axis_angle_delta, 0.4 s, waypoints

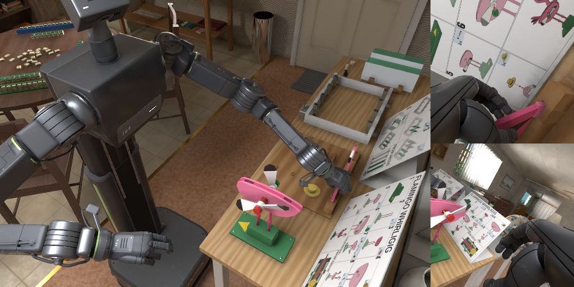R 413 -280 309, 26 41 -88, 82 38 42, 36, tips 13 15 105, 20 64 106, 5 64 105, -8 34 55, -18 32 50. L 693 291 77, 2 45 -89, -100 3 -1, 19, tips 12 -23 104, 20 -54 106, 5 -55 105, -8 -34 56, -18 -33 50. Base. Camera 733 -494 981, -41 59 -70, 84 53 -4

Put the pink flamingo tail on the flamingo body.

right position: 0.0 0.0 0.0; gripper: 3.7; thumb: 0.0 0.0 0.0; ring: 0.0 0.0 0.0; little: 0.0 0.0 0.0
left position: 0.0 0.0 0.0; gripper: 0.3; thumb: 0.0 -0.6 0.0; index: 0.0 1.0 0.0; middle: 0.0 0.8 0.0; ring: 0.0 0.0 0.0; little: 0.0 0.0 0.0
base: 0.0 0.0 0.0
